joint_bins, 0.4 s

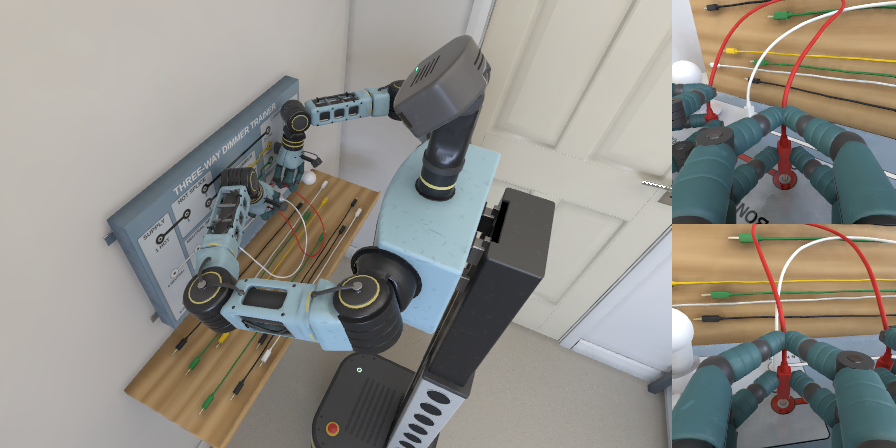R joints 73 56 -79 105 83 -81 -42, 480 -210 214, 6 14 -99, -1 99 14, 0, tips 19 -5 130, 19 6 131, -19 11 131, -19 -11 131. L joints 69 15 -79 85 79 -62 -25, 484 -108 212, 6 -53 -85, 2 85 -53, 0, tips 19 4 132, 19 -6 132, -19 -11 131, -19 12 131. Torso joints 797. Base. Camera 2 545 1016, 26 -62 -74, -90 -43 5

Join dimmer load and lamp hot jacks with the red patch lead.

128 124 128 121 128 128 125 1 128 137 121 128 116 116 128 115 116 128 140 117 128 125 129 121 130 128 123 0 128 119 120 128 140 116 128 141 117 128 116 117 128 128 128 128
